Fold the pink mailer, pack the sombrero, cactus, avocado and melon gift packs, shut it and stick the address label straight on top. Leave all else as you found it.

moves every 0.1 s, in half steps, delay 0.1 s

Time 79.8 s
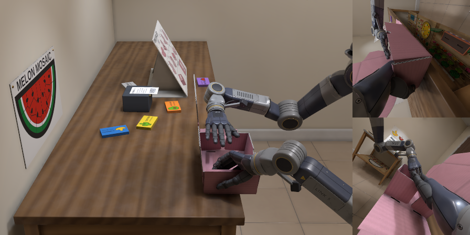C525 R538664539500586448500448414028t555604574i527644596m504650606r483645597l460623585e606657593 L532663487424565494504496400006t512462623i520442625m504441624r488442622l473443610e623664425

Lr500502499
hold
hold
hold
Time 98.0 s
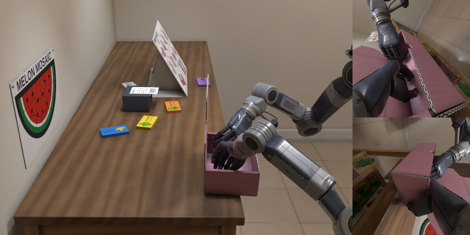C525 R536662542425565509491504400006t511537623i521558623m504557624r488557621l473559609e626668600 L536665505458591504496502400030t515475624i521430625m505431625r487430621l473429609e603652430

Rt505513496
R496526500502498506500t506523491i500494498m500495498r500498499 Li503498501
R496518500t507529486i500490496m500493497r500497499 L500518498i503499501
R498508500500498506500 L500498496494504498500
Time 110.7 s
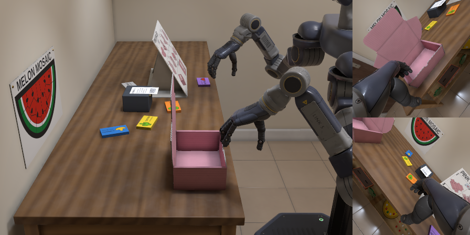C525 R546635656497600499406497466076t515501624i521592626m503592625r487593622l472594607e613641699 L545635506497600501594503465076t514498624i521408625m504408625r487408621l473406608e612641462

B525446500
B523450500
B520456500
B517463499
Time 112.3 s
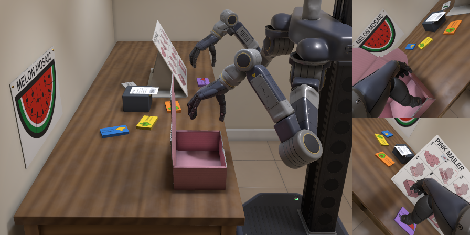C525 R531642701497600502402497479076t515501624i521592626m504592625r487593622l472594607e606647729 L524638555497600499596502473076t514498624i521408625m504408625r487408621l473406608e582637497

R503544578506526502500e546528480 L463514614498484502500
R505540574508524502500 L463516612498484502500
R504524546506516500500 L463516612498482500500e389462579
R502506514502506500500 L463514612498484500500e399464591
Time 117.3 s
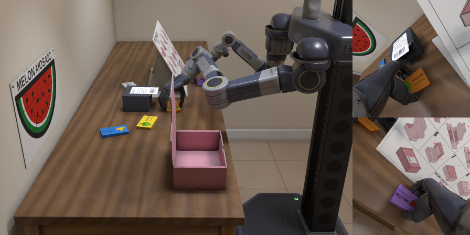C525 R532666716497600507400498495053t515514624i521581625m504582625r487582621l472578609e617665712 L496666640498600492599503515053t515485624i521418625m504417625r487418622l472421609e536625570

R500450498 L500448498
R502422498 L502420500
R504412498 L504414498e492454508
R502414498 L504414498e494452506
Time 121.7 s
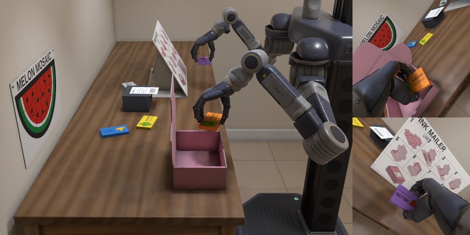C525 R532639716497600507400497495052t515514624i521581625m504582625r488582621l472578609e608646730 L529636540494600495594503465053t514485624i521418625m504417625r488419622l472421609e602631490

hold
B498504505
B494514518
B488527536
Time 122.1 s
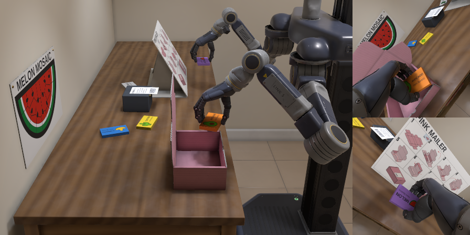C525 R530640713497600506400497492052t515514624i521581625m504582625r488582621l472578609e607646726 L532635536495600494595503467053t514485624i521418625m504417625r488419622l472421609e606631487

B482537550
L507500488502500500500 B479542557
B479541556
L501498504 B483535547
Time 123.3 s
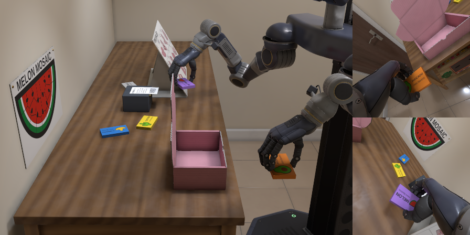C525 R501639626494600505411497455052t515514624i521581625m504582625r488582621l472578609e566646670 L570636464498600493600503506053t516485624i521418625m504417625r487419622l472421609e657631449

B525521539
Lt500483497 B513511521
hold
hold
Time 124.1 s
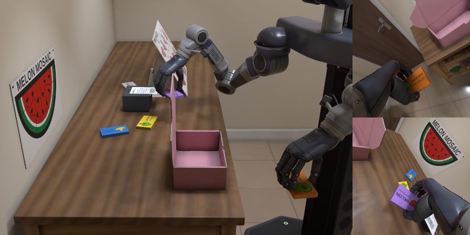C525 R494639609494600504414497449052t515514624i521581625m504582625r487582621l472578609e555646657 L574636452498600493599503513053t515485624i521418625m504417625r487419622l472421609e662631443

hold
hold
hold
L496500507
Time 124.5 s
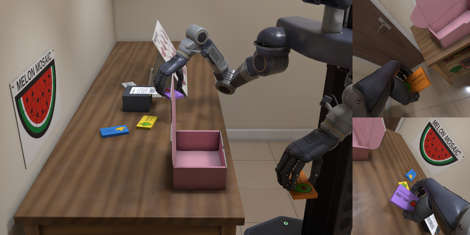C525 R494639610494600504414497449052t515514624i521581625m504582625r487582621l472578609e555646657 L574636452498600493599503513053t514485624i521418625m504417625r487419622l472421609e662631443

L472502537500502500500
L444502570500504500500
L431502586500506500500e407464463
L430504588500506500500e398460470
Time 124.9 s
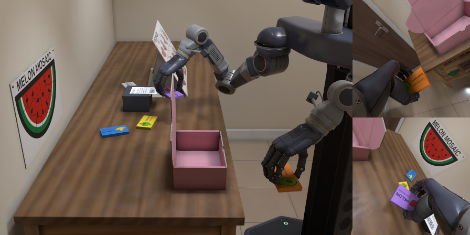C525 R494639610494600504414497449052t515514624i521581625m504582625r487582621l472578609e555646657 L564636465498600493599503510053t514485624i521418625m504417625r487419622l472421609e648626437

L432504588499506502500e388462480
L433502587499506502500e380466492
L431502586502506501500e378468504
L431504586502504501500e382468515
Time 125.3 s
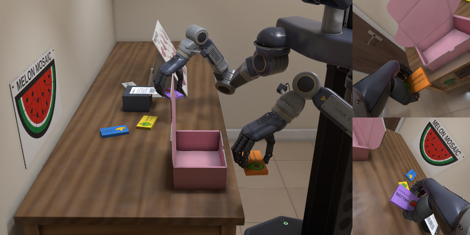C525 R494639610494600504414497449052t515514624i521581625m504582625r487582621l472578609e555646657 L548637484498600493600502506053t514485624i521418625m504417625r487419622l472421609e623618434

L433504587501504503500e384474528
L433502587499506502500e389480535
L433502587500506500500e396478543
L431504586502506501500
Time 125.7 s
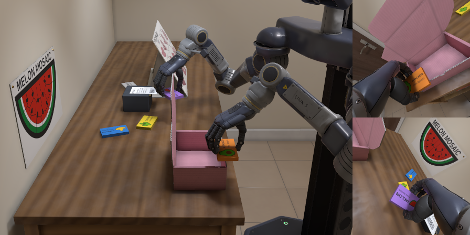C525 R494639610494600504414497449052t515514624i521581625m504582625r487582621l472578609e556646657 L532638503498600493600502502053t514485624i521418625m504417625r487419622l472421609e597612442

L432504584501506503500
L437502578499506502500
L463500549e457490536
hold
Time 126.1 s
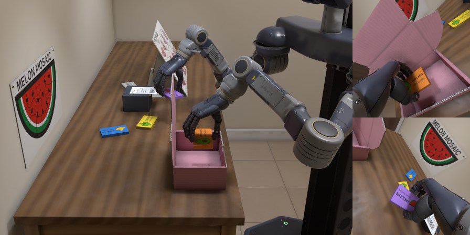C525 R494639610494600504414497449052t515514624i521581625m504582625r487582621l472578609e556646657 L519639519498600492600502498053t514485624i521418625m504417625r487419622l472421609e581609454

L504498497
hold
hold
hold
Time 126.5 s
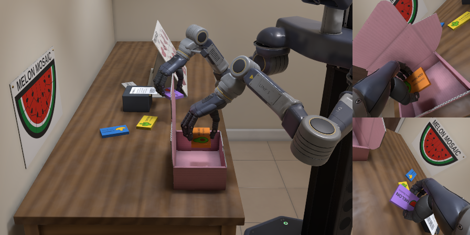C525 R494639610494600504414497449052t515514624i521581625m504582625r487582621l472578609e555646657 L519639519497600493600503498053t514485624i521418625m504417625r487419622l472421609e582609454

L503528499
L503558499
L502568496
L501566498e513536493
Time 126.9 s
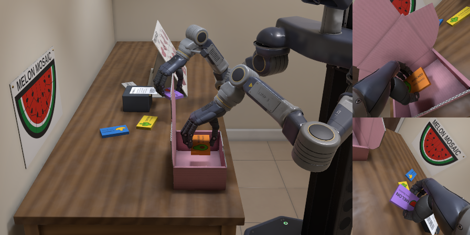C525 R494639610494600504414497449052t515514624i521581625m504582625r487582621l472578609e555646657 L519649519497600493600503498053t514485624i521418625m504417625r487419622l472421609e583615453

L503566499e511532497
L504562500e511532497
L504544500e507524499
L503524499e504514500
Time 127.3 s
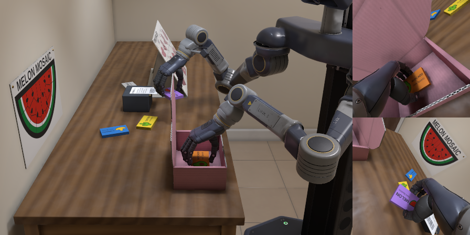C525 R494639610494600504414497449052t515514624i521581625m504582625r487582621l472578609e555646657 L519662519497600493600503498053t514485624i521418625m504417625r487419622l472421609e585622453

L501516498e505512498
L503514499t501488499i500508500m500505500e502506501
L503508499t500496500i500503500m500502500r500501500
L503502499t500501500i500499500m500499500r500499500l500499500
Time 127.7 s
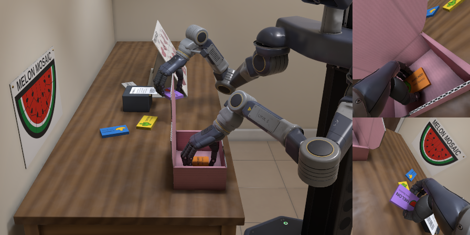C525 R494639610494600504414497449052t515514624i521581625m504582625r487582621l472578609e555646657 L519665519497600493600503498054t514486624i521418625m504417626r487419622l472421609e585623453

Lt500502500i500498500m500498500r500497500l500497500
Lt500502500i500496500m500496500r500496500l500496500
Lt500503500i500496500m500496500r500495500l500495500
Lt500507500i500496500m500496500r500495500l500493500
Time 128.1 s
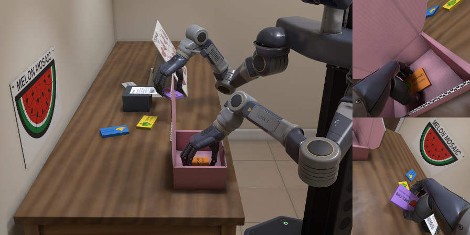C525 R494639610494600504414497449052t515514624i521581625m504582625r487582621l472578609e555646657 L519665519497600493600503498060t514488624i521414625m504413626r487415622l472416610e585623453

Rt500518497i500490499m500495499r501499501 Lt501508500i500499500m500499500
Lt501507500r501499500l500497499
Lt501502500
Lt500499500
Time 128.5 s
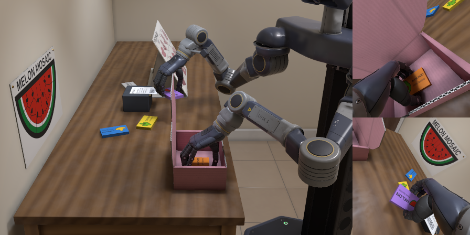C525 R494639610494600504414497449052t514514624i521581625m504582625r488582622l472578609e555646657 L519665519497600493600503498069t515496624i521413625m504412626r487412622l473413610e585623453

Lt500498500
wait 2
L502492501l499496499
L503462499
L503428499i500499500r500499500
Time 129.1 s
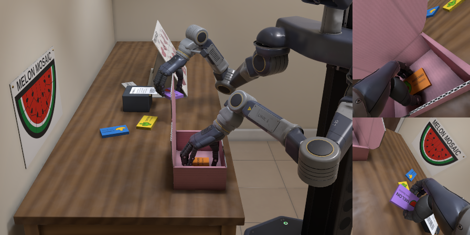C525 R494639610494600504414497449052t514514624i521581625m504582625r488582622l472578609e555646657 L519662519497600493600503499067t515494624i521413625m504412626r488412622l473411609e585622453

L502414501e487452500
L502412501t500501500l500499500
L501412498
L503418499
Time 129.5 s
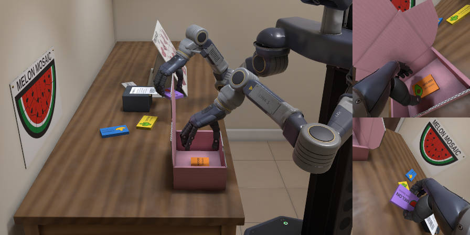C525 R494639610494600504414497449052t514514624i521581625m504582625r488582622l472578609e555646657 L519643519497600493600503498068t515495624i521412625m504412626r488411622l472410609e582612454

L503450499
L503484499
hold
hold
Rt502518498
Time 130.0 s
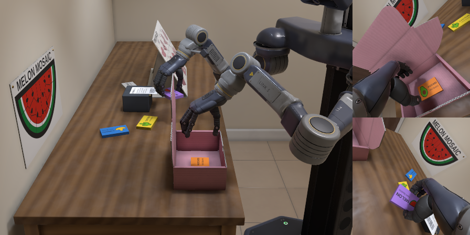C525 R494639610494600504414497449052t514514624i521581625m504582625r488582622l472578609e555646657 L519636519497600493600503498068t515495624i521412625m504412626r488411622l473411609e581609454

R508498493 L508498493i500499500m500499500r500499500l500498499
R529498461500508500500e493496496 L533498463502498501500e537502467
R555498425500516500500e486472509 L560498428504496502500t500501500i500499500m500498500r500499500e572512440
R568496409502518501500e476442524 L576498411504494502500e592520435
R570496408500518500500e460414524 L576498411503494499500t500501500i500499500r500499500l499496499e597524442
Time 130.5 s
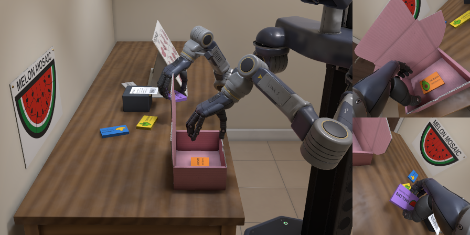C525 R502639599494600505410497455052t515514624i521581625m504582625r488582622l472578609e552640659 L528636509496600494600504501070t515495624i521411625m504411626r488411622l473412610e595611444

R567498411498518499500e438392511 L574498414503494499500t500501500e604526452
R564500412498518499500e415372485 L573498416503496499500t500501500i500499500m500499500r500499500l499496499e614532462
R560500407498518499500e396354448 L572498413501496498500t500501500i500499500r500499500e616534472
R552498401498518499500e393344406 L573498412501494498500t500502500i500499500m500499500r500498500l500498499e617534484
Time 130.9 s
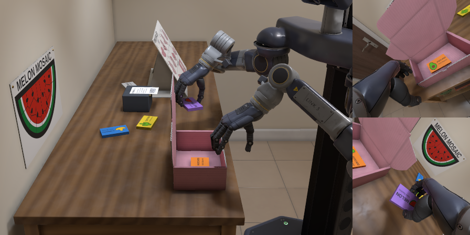C525 R516639579495600506405497468052t515514624i521581625m504582625r488582622l472578609e534612656 L544636490496600496600504505071t515496624i521410625m504410626r488410622l472408608e620618435

R534498396498518499500e397374368 L573498412503494499500i500499500r500499500e620538495
R518498392498520499500 L572498413503496499500i500499500m500499500r500499500e620540508
R505498390498520499500e437446343 L573498416503496499500e609540520
R496498390500518500500e465446355 L573498416503494499500t500501500i500499500m500498500r500499500l499496499e602538530
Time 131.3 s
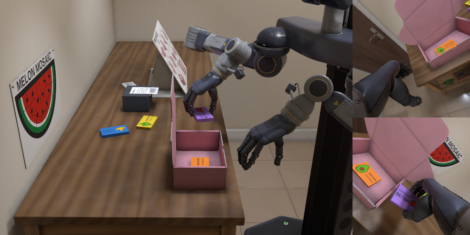C525 R522639556496600507402497482052t515514624i521581625m504582625r488582622l472578609e516591624 L560636470496600498600504509074t515498624i521409626m504409626r488408622l473409609e646627437

R494498391499516502500e488442367 L573498416503494499500i500499500e593534534
R494498391499516502500e499458376 L568498420503496499500r500499500
R494498391497518501500e504486380 L543498452
R493500400498516499500 L514498487498498499500
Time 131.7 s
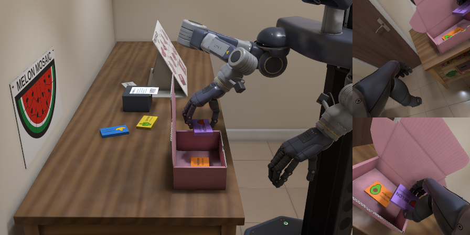C525 R520639531497600508400497495052t515514624i521581625m504582625r488582622l472578609e515582595 L575636452496600500599504512076t515498624i521408626m504407626r488407622l472406607e662633444

R495500441500510500500 L499498502
R499500484
R503500504497500501500
L502498505500500500500
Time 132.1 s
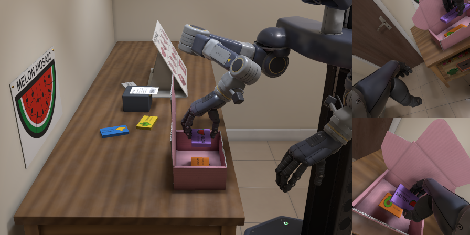C525 R519639520497600508400497502052t515514625i521581625m504582625r488582622l472578609e516583586 L575636452497600499599503513076t515498624i521408626m504407626r488407622l472406607e662633444

R501498503
hold
R499498502 L499500502
R498498504 L496498503
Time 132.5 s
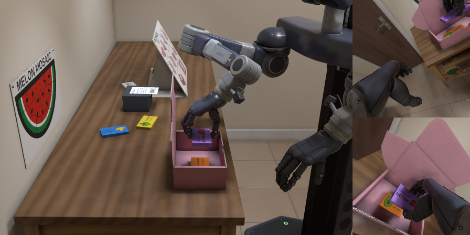C525 R520639520497600507400497502052t515514625i521581625m504582625r488582622l472578609e516583587 L575636452497600500599503513076t515498624i521408626m504407626r488407622l472406607e662633444

L498498504
hold
Rt500518497i500489499m500495500r499498499
hold
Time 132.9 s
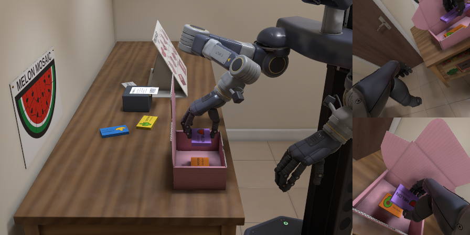C525 R519639520497600507400497502052t515514624i521581625m504582625r488582622l472578609e515583587 L575636452497600500599503513076t515498624i521408626m504407626r488407622l472406607e662633443

R501512503
R501536503
R501554503e494524495
R501558503e495524493
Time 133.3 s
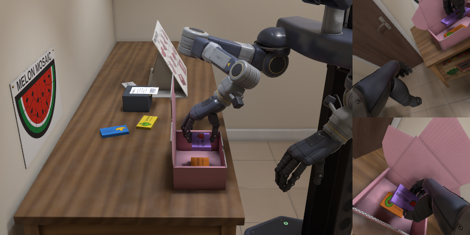C525 R519646520497600507400497502052t515515624i521581625m504582626r487581622l472578609e515587586 L575636452497600500599503513076t515498624i521408626m504407626r488407622l472406607e662633443

R501556503e495528493
R502558501e495530493
R501548503
R501530503
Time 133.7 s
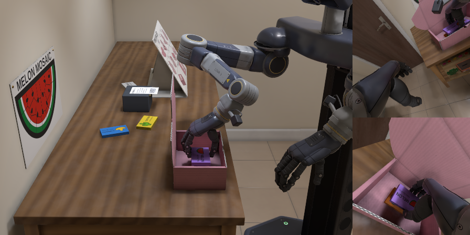C525 R519658520497600507400497501052t515515624i521581625m504582626r487581622l472578609e514593584 L575636452497600500599503513076t515498624i521408626m504407626r488407622l472406607e662633443

R501518503
R501516503
R501512503t500509499i500495500m500497500r500499500
Rt501500500i500499500m500499500r500499500
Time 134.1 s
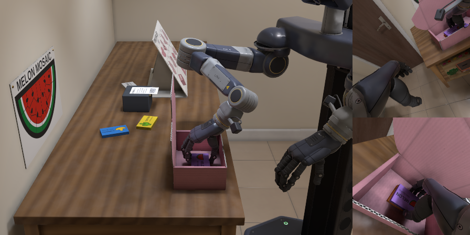C525 R519662520497600507400497502053t515514624i521582626m504582626r487581622l472578609e513595584 L575636452497600500599503513076t515498624i521408626m504407626r488407622l472406607e662633443

Rt500498500i500501500m500502500r500502500l500502500
Rt500498500i500503500m500503500r500503500l500503500
Rt500497500i500504500m500504500r500505500l500505500
Rt500493500i500506500m500505500r500506500l500510500
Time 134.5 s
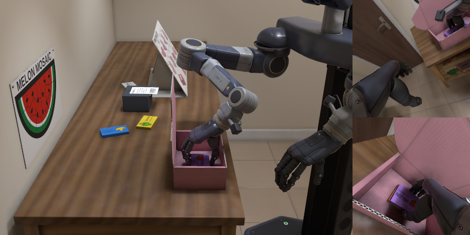C525 R519662520497600507400497502059t515511624i521585626m504585626r487584622l472581609e513595584 L575636452497600500599503513076t515498624i521408626m504407626r488407622l472406607e662633443

Rt500494500i500503500m500502500r500504500l500507500
Rt500497500
Rr501500500l501500500
Rl500503499
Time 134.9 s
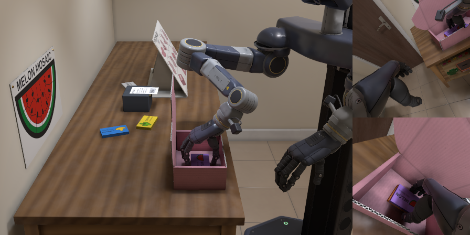C525 R519662520497600507400497502067t515506625i521588626m504588626r487588622l473586610e513595584 L575636452497600500599503513076t515498624i521408626m504407626r488407622l472406607e662633443

Rm500500499
hold
R501480503
R501450503
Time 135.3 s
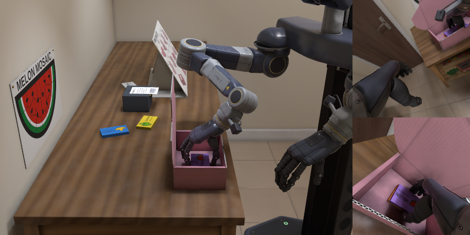C525 R519661520497600507400497502066t515506625i521588626m504587625r488588622l473588610e513594584 L574636452497600500599503513076t515498624i521408626m504407626r488407622l472406607e662633443

R501428503t500499500r500501500e506458510
R502422501
R502420501m500501500l500503499
R501422503
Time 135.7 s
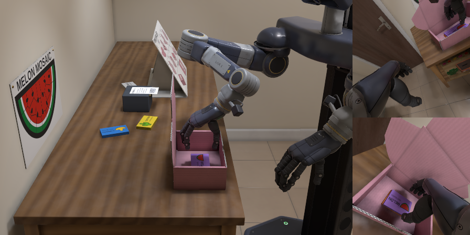C525 R519644520497600507400497502067t515506625i521588626m504588625r488589622l473589609e515586586 L575636452497600500599503513076t515498624i521408626m504407626r488407622l472406607e662633443

R501440503e508470506
R501472503
hold
hold
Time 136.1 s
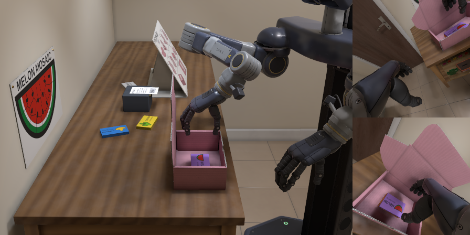C525 R519636520497600507400497502068t515505625i521588626m504588625r488589622l473590609e516582587 L574636452497600500599503513076t515498624i521408626m504407626r488407622l472406607e662633443

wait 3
R501500503
hold
hold
R503500556503480504500i500501500
R506500607507460508500t500499500m500501500r500501500
R506498627506452510500e492528649
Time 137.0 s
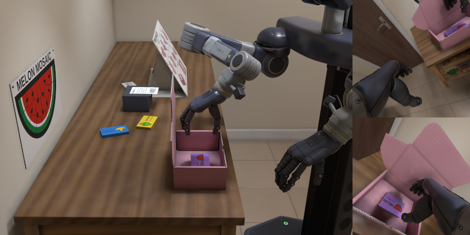C525 R519637528494599509401495491068t515505625i521588626m504588625r488589622l473590609e515581600 L575636452497600500599503513076t515498624i521408626m504407626r488407622l472406607e662633443

R506500623506452510500r500501500e500562656
R505500615506456510500e521576660
R506500611507458508500t500499500i500501500m500501500r500501500l499502499e554570670
R501502606507458508500e585594670
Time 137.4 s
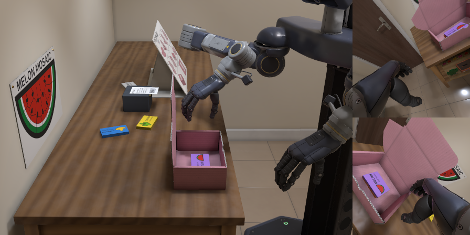C525 R520637554483598509411489457069t515505625i521589626m504589625r488590622l473590609e520596636 L574636452497600500599503513076t515498624i521408626m504407626r488407622l472406607e662633444

R498502600507458508500e611628650
R486504592509458509500t500499500r500501500
R464508578509456509500e653594600
R444510565508452511500i500501500e638572560
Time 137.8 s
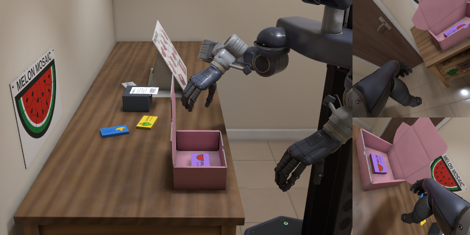C525 R518637574474596507430487430071t515504625i521589626m504590625r488591622l473589609e549621665 L574636452497600500599503513076t515498624i521408626m504407626r488407622l472406607e662633443

R416512544508450511500e577556524
R395518524508450511500t500499500m500501501r500501500l500504499
R385522513510450512500
R385522508509452514500t500499500i499501500m500501500l500504499
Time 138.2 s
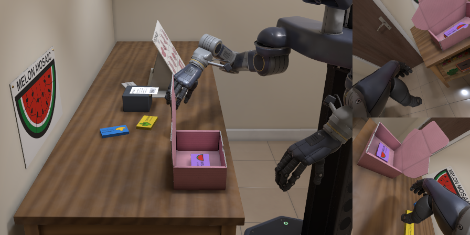C525 R497641582466594501462487409072t515503625i522590626m504591626r488591622l473591609e556630666 L574636452497600500599503513076t515498624i521408626m504407626r488407622l472406607e662633443

R386520506507452513500
R385518505507452513500t500499500i500501500m500501500r500501500e431494460
R383520505508452511500m500501500e424486451
R385520504508454511500t500499500i500501500m500501500l499502499e419480442
